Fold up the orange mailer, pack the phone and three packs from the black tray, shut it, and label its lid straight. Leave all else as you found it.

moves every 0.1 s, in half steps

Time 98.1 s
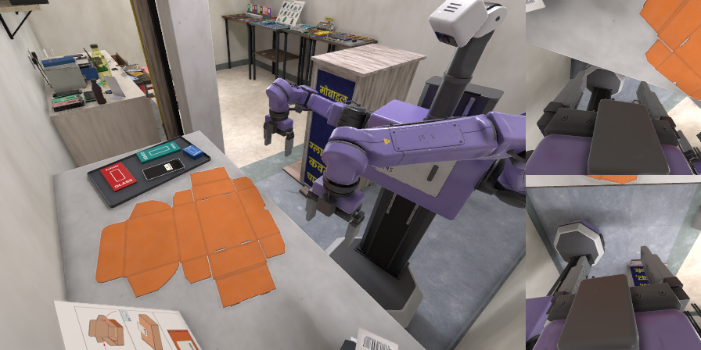C539 R517634461500600500430500572094e550611531 L541617351500600500430500572094e625556352

hold
R500496500 L500496500
R500488500e500488500 L500488500e500488500
R500474500e500474500 L500474500e500474500
R500460500e500458500 L500460500e500458500
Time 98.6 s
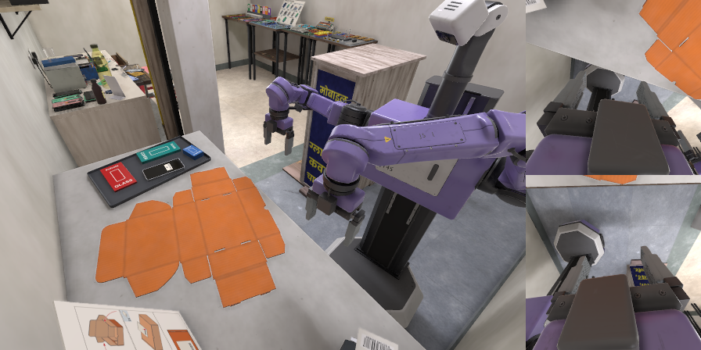C539 R517633461500600500430500572094e550610531 L541616351500600500430500572094e625555352

R502446500e500448500 L502446500e500448500
R502434500e498440500 L502434500e500444502
R500434500e498440500 L500436500e502444502
R500440500e498442500 L500440500e500446502
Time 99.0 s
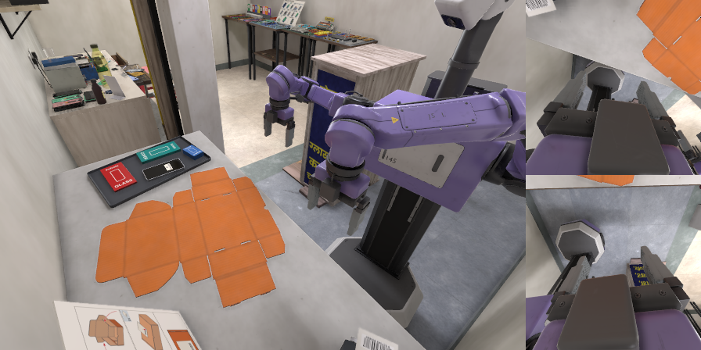C539 R517622461500600500430500572094e550600531 L541605351500600500430500572094e625546352

R500444500e498446500 L500446500e500446500
R500446500e500446500 L500446500e500446500
R500444500e498446500 L500444500e500446500
R502448500e500446500 L500446500e500446500
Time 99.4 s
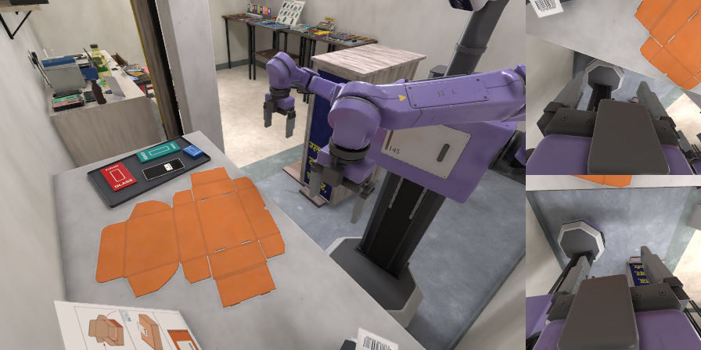C539 R517613461500600500430500572094e550591531 L541596351500600500430500572094e625537352

R502446500e500446500 L500446500e500446500
R500448500e500446500 L500448500e500446500
R500446500e500446500 L500448500e500446500
R500446500e500446500 L502446500e500446500
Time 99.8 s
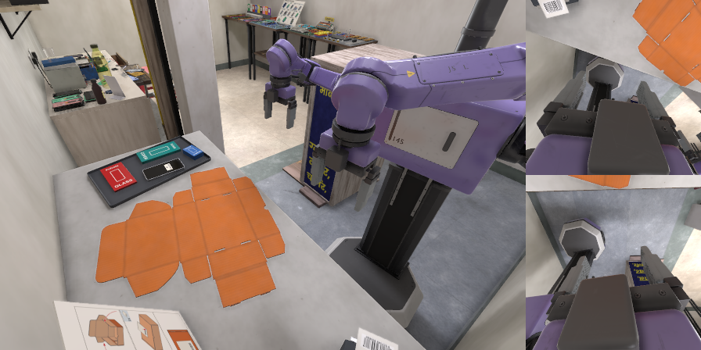C539 R517604461500600500430500572094e550583531 L541587351500600500430500572094e625528352

R500446498e500446500 L502446500e500446500
R500446498e500446500 L502446500e500446500
R500448500e500448500 L500448500e500446500
R500452500e502450500 L500452500e500446498
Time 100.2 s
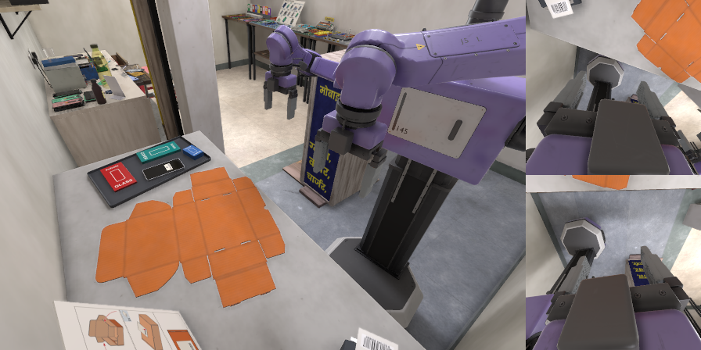C539 R517595461500600500430500572094e550574531 L541579351500600500430500572094e625519352

R502460500e504454502 L500460500e498448496
R502472500e504466502 L500472500e500464498
hold
hold
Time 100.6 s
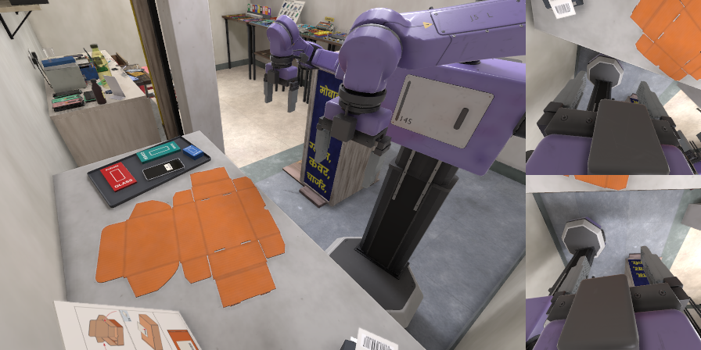C539 R517590461500600500430500572094e551567531 L541573351500600500430500572094e625513352

hold
hold
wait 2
B500500496
B500500489
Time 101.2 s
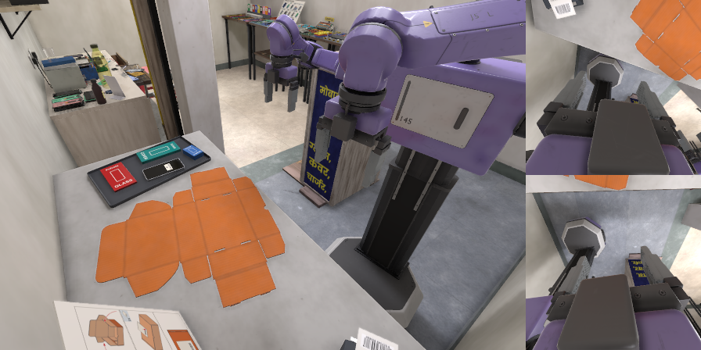C539 R517590462500600500430500572094e551567532 L541573351500600500430500572094e625513352

L500500500 B500500480
B500500471
B500500462
R500500502 L500500502 B500500454
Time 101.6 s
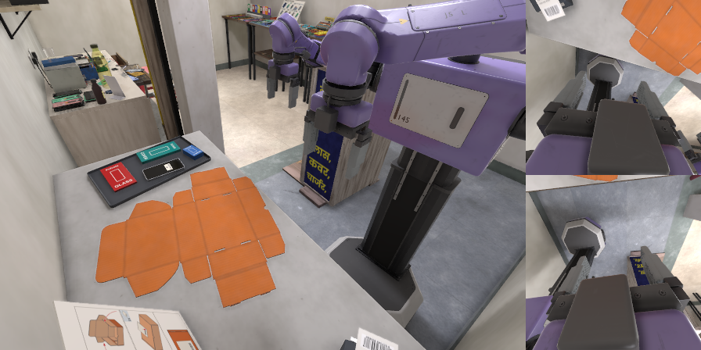C539 R520590471500600500436500577094e559567538 L534573359500600500436500577094e618513353

L500500502 B500500447
R502500502 B500500441
L500498502 B500500435
B500500429
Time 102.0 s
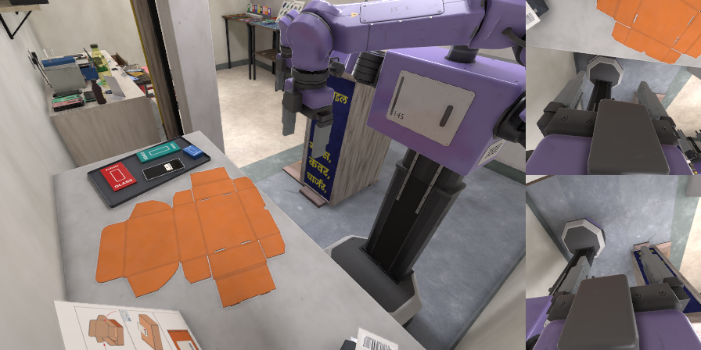C539 R526590488500600500448500585094e578567551 L524573375500600500448500586094e605513358

B500500425
B500500421
L500500502 B500500418
B500500416
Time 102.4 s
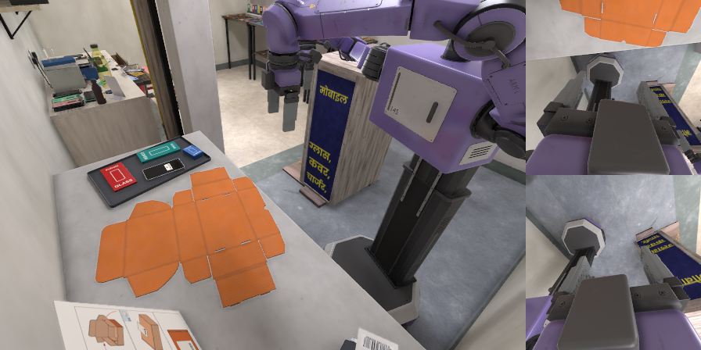C539 R543590515500600500471500596094e606567562 L513573407500600500471500596094e588513369

R502498502 B500500415
B500500415
B500500415
B500500417
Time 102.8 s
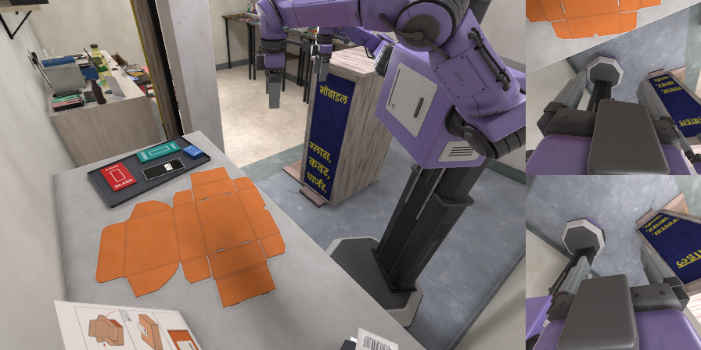C539 R563590535500600500493500600094e638568566 L510573435500600500493500600094e573513384

R500500498 B500500420
B500500424
B500500428
B500500433
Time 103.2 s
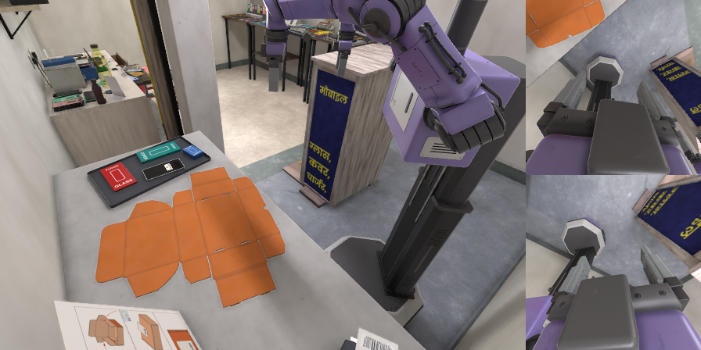C539 R591590551500600500519500598094e668568563 L514573468500600500519500598094e563513400

B500500439
L500500496 B500500446
B500500453
R498498498 B500500461
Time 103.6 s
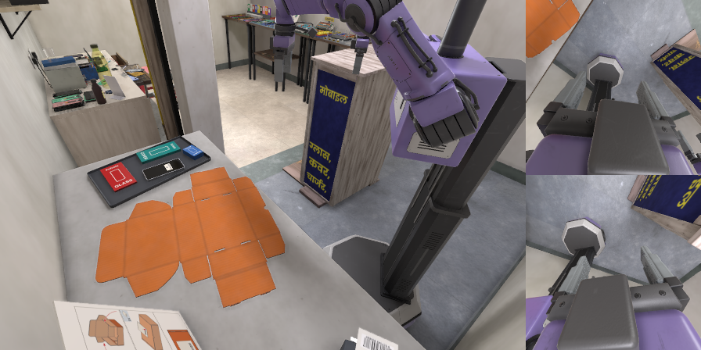C539 R611590557500600500534500594094e688568557 L521573488500600500535500594094e559513413

B500500469
R496500500 L498500498 B500500478
B500500486
R496500500 L498500498 B501500494
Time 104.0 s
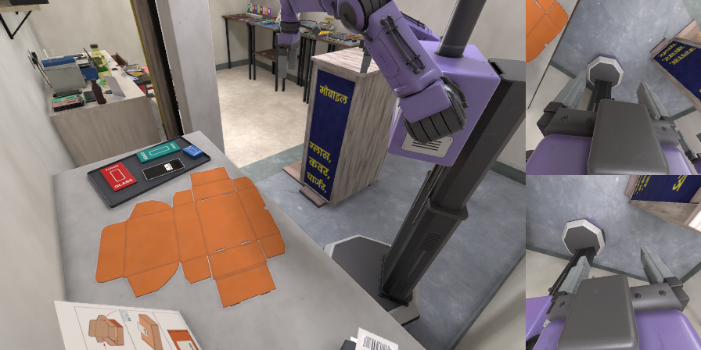C539 R619590559500600500541500591094e697567553 L525573496500600500541500591094e557513419

B508500499
L498500498 B520500501
B534500501
B545500500
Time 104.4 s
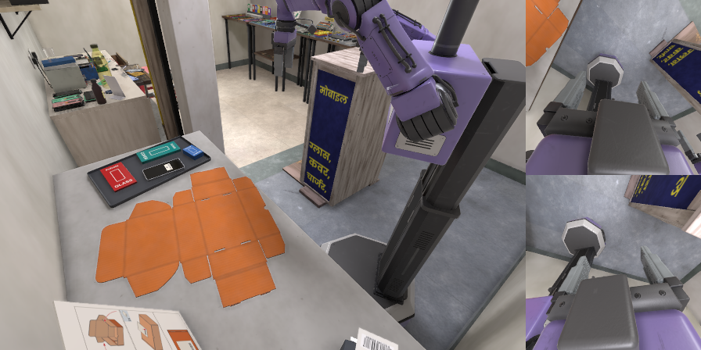C539 R614589561499600500541500591094e690567557 L520573499499600501541500591094e550513422

B554500500
B561500500
B565500499
B564500499
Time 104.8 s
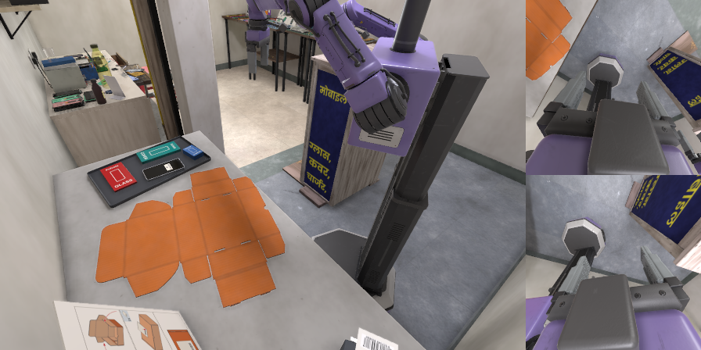C539 R590590572500600500541500591094e667567567 L496573510500600500541500591094e528513432

B561500499
B555500500
B546500499
B535500500
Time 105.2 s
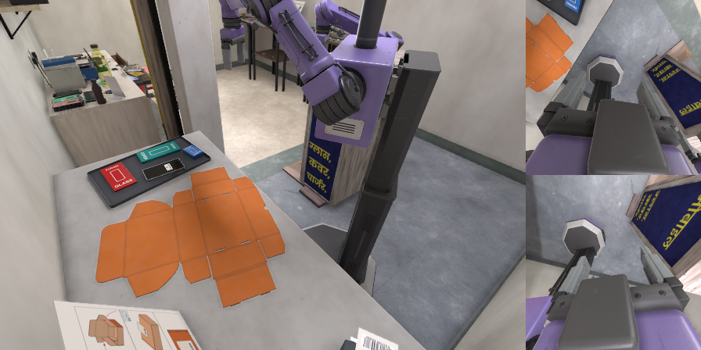C539 R568590583500600500542500591094e646567577 L474574520500600500542500591094e506513442

B522500500
hold
B501500505
B499500514
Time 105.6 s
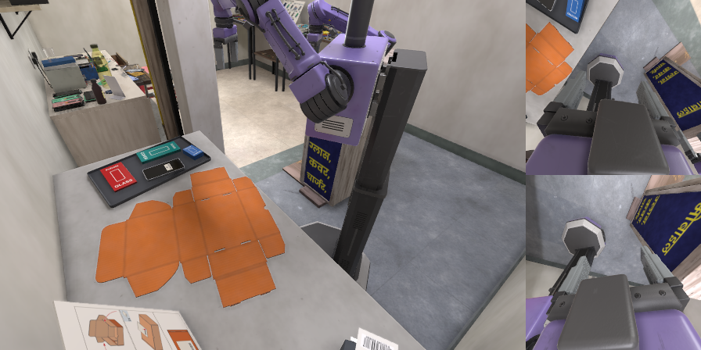C539 R563590585500600500541500591094e641567579 L469574522500600500541500591094e501513444

B499500526
R494500499 L494502497 B500500536
L492502497 B500500545
R496500498 B500500553
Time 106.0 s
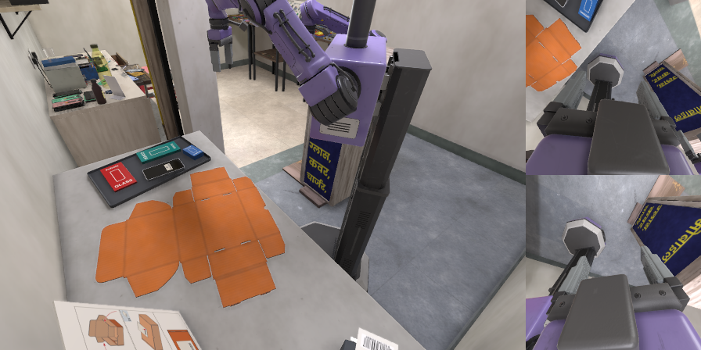C539 R551590582500600500532500595094e629567584 L464573511500600500532500595094e503513436

B500500560
L502498496 B500500566
R498498498 B500500572
B500500577
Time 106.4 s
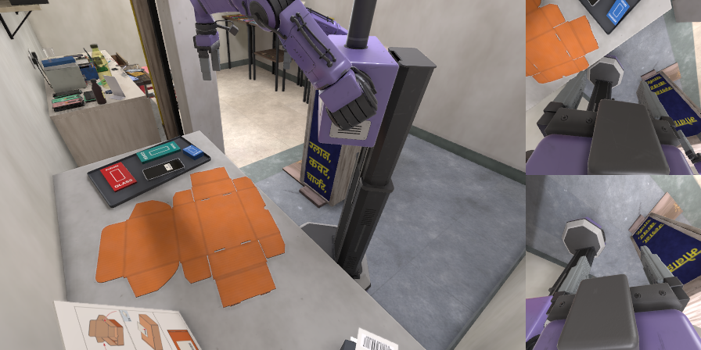C539 R529590574500600500514500599094e605567590 L457573486500600500514500599094e509513421

L498500498 B500500580
B500500582
B500500584
B500500584
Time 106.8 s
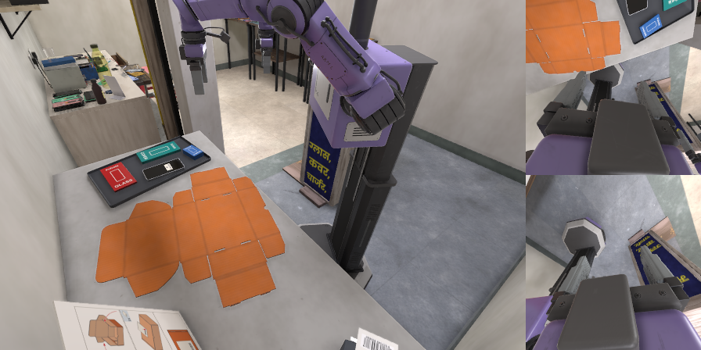C539 R507590559500600500493500600094e573567592 L454573459500600500493500600094e521512404

B500500582
B500500578
B500500574
B500500569
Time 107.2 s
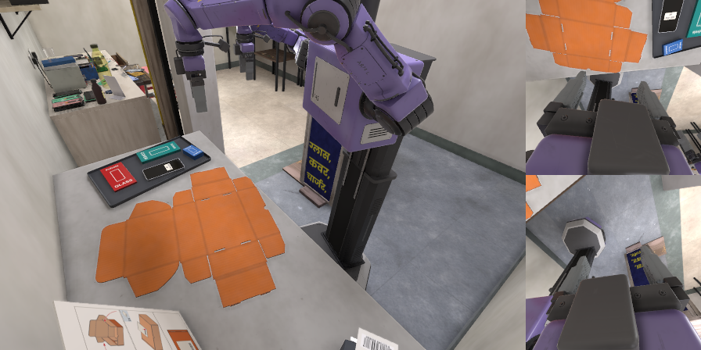C539 R485590538500600500470500595094e543567586 L458573429500600500470500595094e536512391

B500500563
B500500556
B500500548
L500500502 B500500539
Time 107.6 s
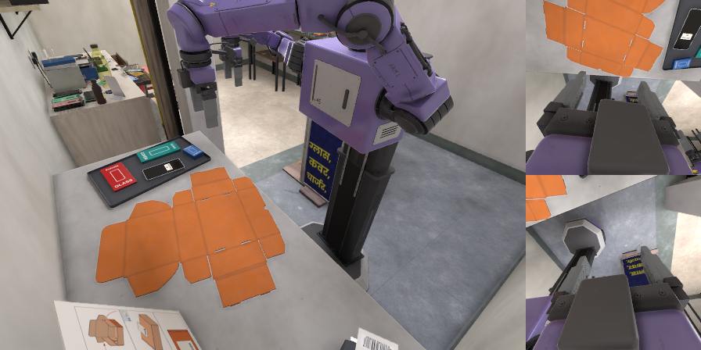C539 R472590518500600500452500587094e523567577 L467573405500600500452500588094e548512384

R502500502 B500500529
B500500520
L500500504 B500500510
R502500504
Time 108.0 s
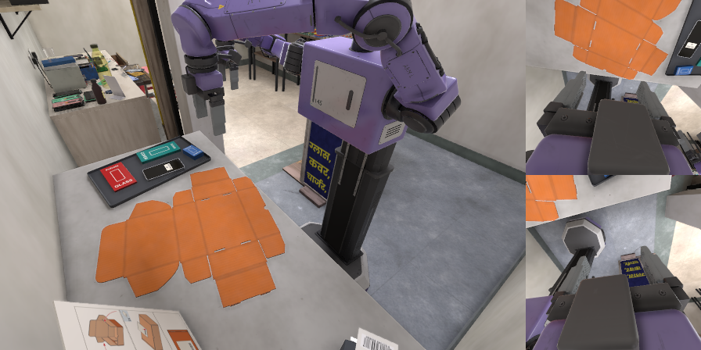C539 R469590510500600500446500584094e515567573 L471573397500600500446500584094e553513382

hold
R500500502
hold
hold
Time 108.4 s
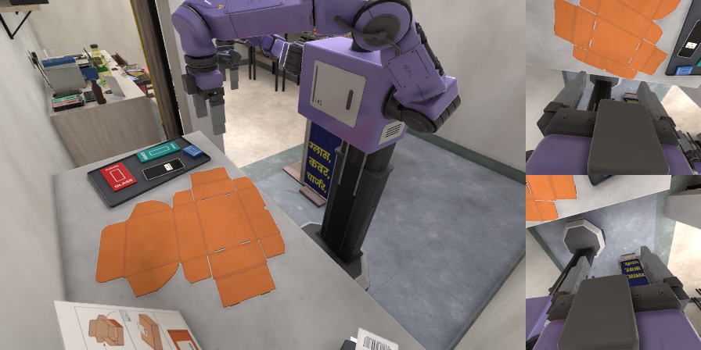C539 R469590511500600500446500584094e516567573 L470573398500600500446500584094e553513382

hold
L504508496502506498500
L513522491503516494500e499512474
L528544483507532489500e499524450
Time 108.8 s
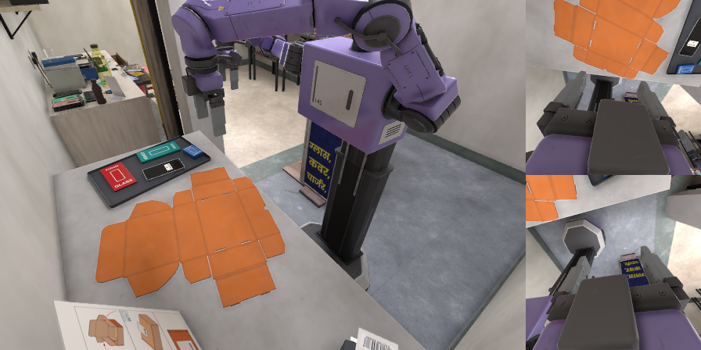C539 R469590511500600500446500584094e516567573 L471575397501600501449500586094e553513381

L541566472511548485500e500538422
L554584461516566483500e504556398
L565594454519580486500e512576381
L573600447523592490500e523596370
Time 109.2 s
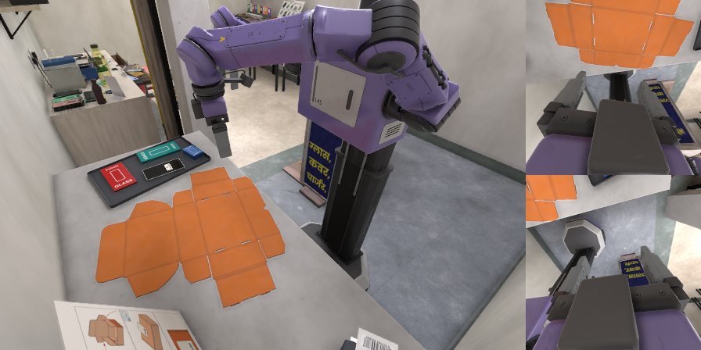C539 R469590511500600500446500584094e516567573 L477585393509599505473497596094e553521366

L576600439524598498500e539612365
L577596429524600506500e557624367
L576590419519596514500e572630378
L573582409512590519500e589628394
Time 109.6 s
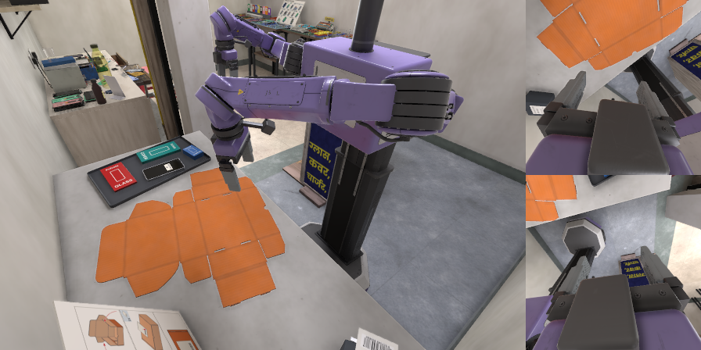C539 R469590511500600500446500584094e516567573 L491603381514598512535484592094e561540344

L570574402504582524500e599622413
L566562400496572524500e605608432
L564550404490560521500e603586450
L557538413486548517500e592564465
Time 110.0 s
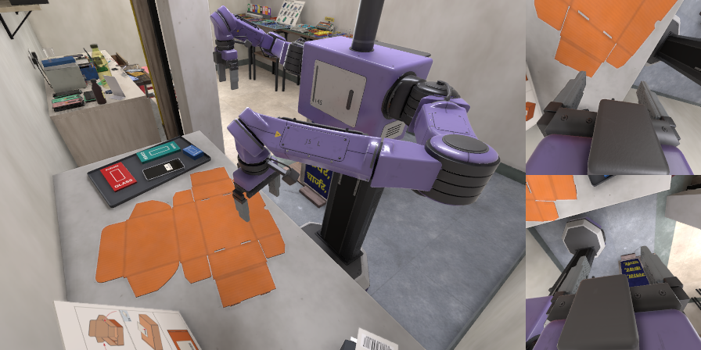C539 R469590511500600500446500584094e516567573 L501613367507599509569489571094e578559331

L547528428487536513500e576548479
L533518449487524507500e553530487
L519508470
L507504487496506502500
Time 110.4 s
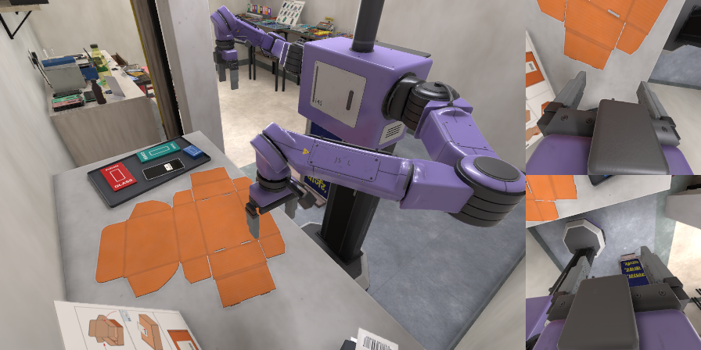C539 R469590511500600500446500584094e516567573 L509618355500600501583500556094e588565328

hold
L500500500500500500500
hold
hold
R494508481500486500500
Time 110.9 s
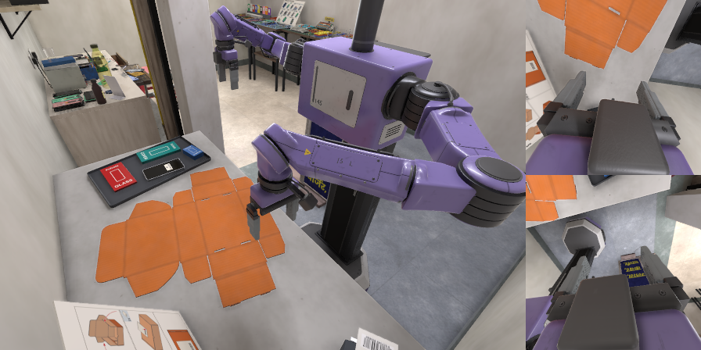C539 R469590511500600500446500584094e516567573 L509618354500600500584500555094e589565328

R484520462500468500500
R470532435500448500500
R462540418500434500500 L500502500
R459544408500426500500
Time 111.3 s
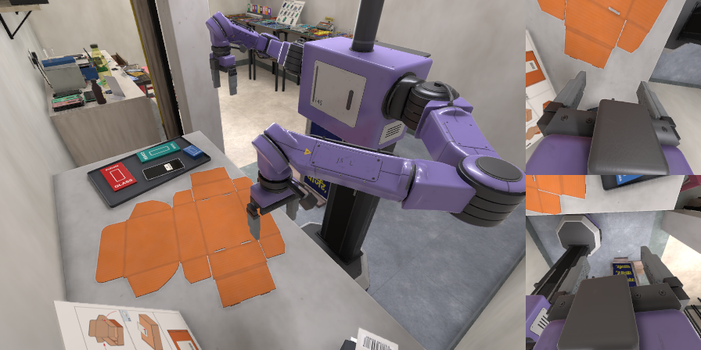C539 R465594502500600500428500569094e507567570 L509618354500600500584500555094e589565328

R457546403500424500500
R457548403500422502500
R457548403498422502500
R455548403498422502500
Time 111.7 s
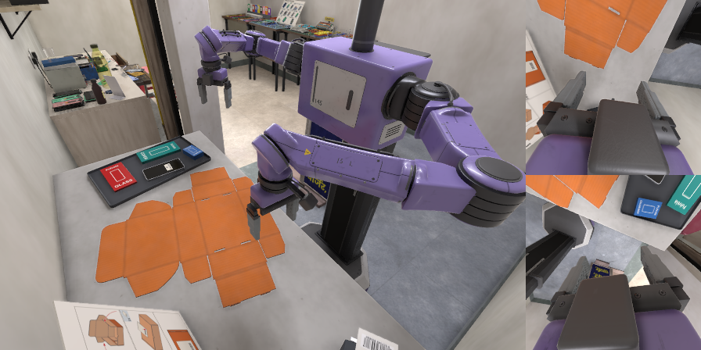C539 R458602487500600501405500532094e493562561 L509618354500600500584500555094e589565328

R455548403498422502500
R455548401498422502500
R457548401498422502500
R457548401498422500500
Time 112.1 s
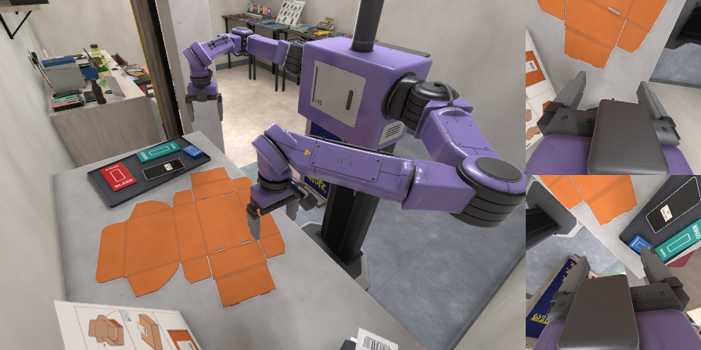C539 R451610471500600500401500488094e480558549 L509618354500600500584500555094e589565328

R459548406500424500500e442504416
R464540416498434502500
R472532433498448502500
R482520458498468502500
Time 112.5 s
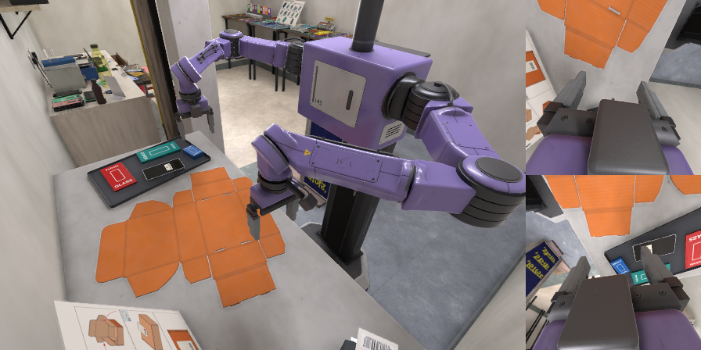C539 R444617457500600501413501451094e472558536 L509618354500600500584500555094e589565328

hold
hold
hold
hold
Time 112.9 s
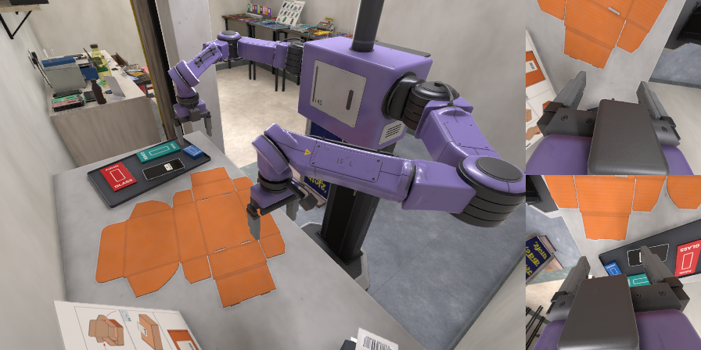C539 R443618455500600500416500445094e470559534 L509618355500600500584500555094e589565328

hold
R491518489498504502460 L479512492498504502460
R480538478497508506460 L453528485498506504460
R465562464495514508460 L424546475497512506460e446532515
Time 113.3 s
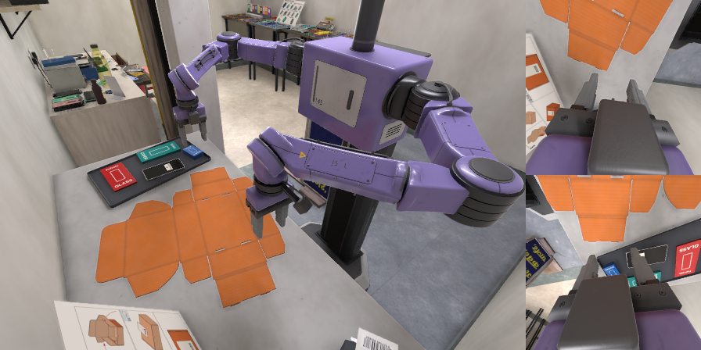C539 R442621453498600499415498448053e470559533 L505620353499600499585501553051e586566328

R456580454495518510460 L403560466495514508460e434540522
R451590447493522511460 L391568463495516510461e425546529
R451596447493524513478 L385568463495516512500e420546536
R454598451493522513500 L385568463495516512500e422544543
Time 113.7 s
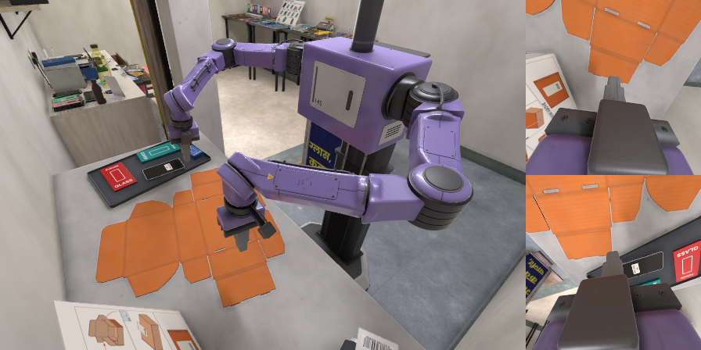C539 R435634445493600497410493457000e467564525 L490630348495600498588505547000e575573333

R460602458495518512500 L387570463495518512500e419542550
R471610469495512510500 L391576463493518511500e418540556
R484612482497508506500 L399584466493516511500e422540563
R493592493 L424600475e434546562
